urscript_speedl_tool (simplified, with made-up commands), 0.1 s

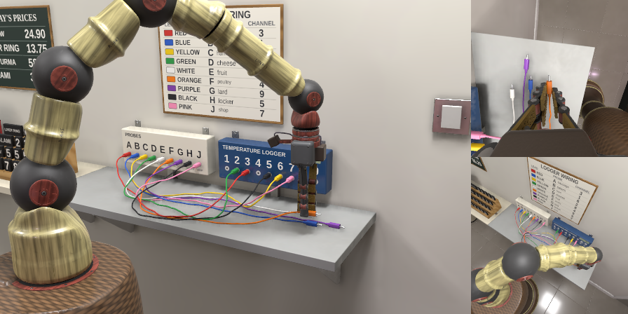R 161 479 1192, 1 100 0, -36 1 -93, 10. Base. Camera 549, -1 28 96, 100 3 0

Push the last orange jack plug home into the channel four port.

speedl(in_tool([-0.161, -0.172, -0.130, 0.03, 0.06, -1.28]), a=5)
rq_move(255)
set_base([0.000, 0.000, 0.00])
